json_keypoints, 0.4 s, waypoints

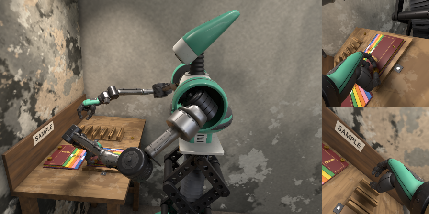R 606 -181 998, 33 6 -94, 93 17 34, 21, tips 15 29 125, 24 65 125, 6 65 125, -10 40 66, -21 39 60. L 457 86 890, 1 -1 -100, 39 92 0, 6, tips 17 -32 106, 21 -62 108, 7 -45 63, -10 -42 56, -22 -42 51. Base. Camera 144 908 1500, 2 -94 -35, -100 -4 6
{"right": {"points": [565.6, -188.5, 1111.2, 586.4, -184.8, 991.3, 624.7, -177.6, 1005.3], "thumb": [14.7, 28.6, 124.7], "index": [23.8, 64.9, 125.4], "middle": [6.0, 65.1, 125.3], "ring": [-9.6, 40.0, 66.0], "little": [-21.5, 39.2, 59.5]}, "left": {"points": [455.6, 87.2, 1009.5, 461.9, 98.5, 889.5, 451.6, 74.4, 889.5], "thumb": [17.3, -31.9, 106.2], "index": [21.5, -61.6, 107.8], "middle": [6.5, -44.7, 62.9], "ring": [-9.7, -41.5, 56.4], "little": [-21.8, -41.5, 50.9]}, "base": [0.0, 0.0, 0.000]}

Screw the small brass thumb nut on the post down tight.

{"right": {"points": [565.9, -188.9, 1111.1, 586.5, -185.0, 991.1, 625.1, -177.9, 1005.2], "thumb": [14.8, 28.6, 124.8], "index": [23.9, 65.0, 125.3], "middle": [5.5, 64.7, 125.5], "ring": [-9.6, 40.0, 66.2], "little": [-21.3, 39.2, 59.6]}, "left": {"points": [454.9, 85.8, 1008.2, 463.3, 90.7, 888.2, 446.4, 80.1, 888.2], "thumb": [20.4, -46.8, 99.2], "index": [21.0, -47.0, 100.1], "middle": [6.5, -44.7, 62.8], "ring": [-10.6, -43.7, 55.2], "little": [-21.4, -41.4, 50.8]}, "base": [0.2, 0.1, 0.000]}
